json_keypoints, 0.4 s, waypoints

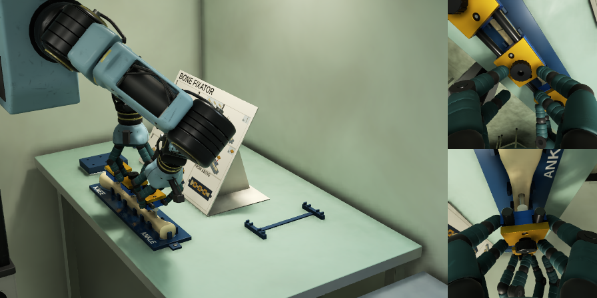R 301 -26 90, -4 59 -81, -100 -1 5, 48, tips 19 -31 131, 19 33 131, -19 29 130, -19 -28 131. L 286 59 115, -5 -7 -100, 78 -62 0, 33, tips 19 25 131, 19 -25 131, -19 -24 131, -19 24 131. Base. Camera -315 -1367 795, 48 79 -37, 85 -52 0
{"right": {"points": [306.1, -97.2, 186.3, 334.9, -26.2, 87.9, 266.7, -26.6, 91.3], "thumb": [18.9, -31.1, 130.7], "index": [18.6, 33.4, 130.9], "middle": [-18.6, 28.6, 130.3], "ring": [-18.6, -27.9, 130.6]}, "left": {"points": [292.2, 67.0, 234.2, 306.9, 42.4, 114.7, 265.3, 75.7, 114.6], "thumb": [18.8, 24.9, 131.4], "index": [18.6, -24.6, 131.5], "middle": [-18.6, -24.2, 131.2], "ring": [-18.6, 24.4, 131.1]}, "base": [0.0, 0.0, 0.000]}

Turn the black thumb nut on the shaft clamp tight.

{"right": {"points": [305.6, -97.2, 185.9, 327.1, -26.4, 87.8, 274.1, -26.7, 90.3], "thumb": [18.9, -28.7, 130.8], "index": [18.6, 24.8, 129.8], "middle": [-18.6, 27.9, 130.4], "ring": [-18.6, -25.3, 129.9]}, "left": {"points": [300.3, 66.1, 233.8, 328.7, 65.8, 114.2, 278.4, 47.7, 114.2], "thumb": [18.8, 25.3, 131.4], "index": [18.6, -24.6, 131.0], "middle": [-18.6, -23.2, 130.3], "ring": [-18.6, 24.2, 130.8]}, "base": [0.3, 0.0, 0.000]}
